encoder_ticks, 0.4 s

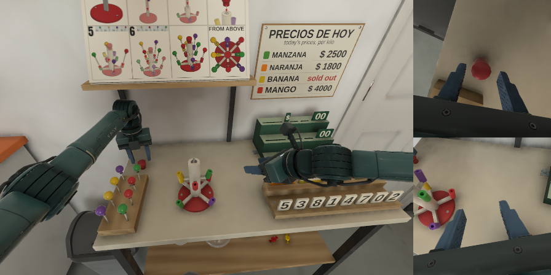R joints 105 67 -120 130 -139 36 58, 474 -184 136, 66 39 -64, 51 -86 0, 52. L joints 69 11 -44 38 -135 97 28, 633 206 48, -1 -1 -100, 22 -98 1, 48. Torso joints 374. Base. Head -5 35. Camera 117 -7 499, 81 -7 -58, -8 -100 0
3242,2814,681,3524,472,2459,2707,52,2838,2174,1551,2482,513,3152,2372,48,374,0,0,2048,1994,2449

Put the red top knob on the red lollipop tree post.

3243,2815,681,3525,471,2458,2707,52,2811,2169,1537,2462,508,3106,2367,48,374,0,0,2048,1995,2449
